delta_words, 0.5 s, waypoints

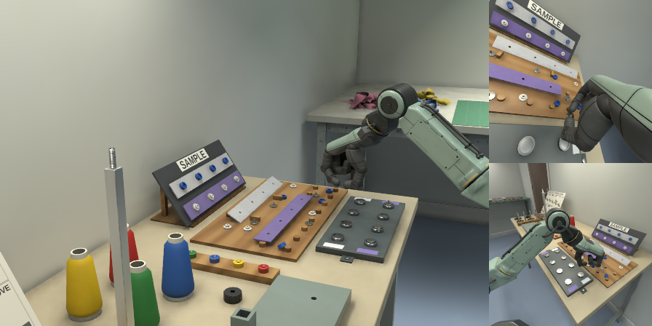R 237 422 1218, -1 100 2, -65 -2 76, 5, tips 22 37 129, 24 69 131, 8 53 81, -13 50 71. Camera 1272, 0 28 96, 100 1 0

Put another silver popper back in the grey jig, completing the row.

R right 60 down 4 near 93 tipnear 1 ccw 8 close 5t500505498i500496498m500499501r500499501
